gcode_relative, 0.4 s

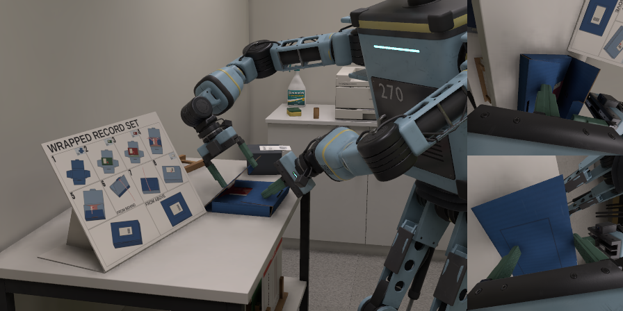R 414 -307 78, -42 40 -82, -58 57 58, 102. L 382 -193 47, 56 -56 -61, 43 -44 79, 0. Base. Camera 1131 1269 564, -40 -89 -24, -91 41 -1

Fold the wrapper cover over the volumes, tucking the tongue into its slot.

T1 G91 G1 X0.3 Y0.0 Z-19.0 A-2.6 B-2.5 C0.1 S110.0
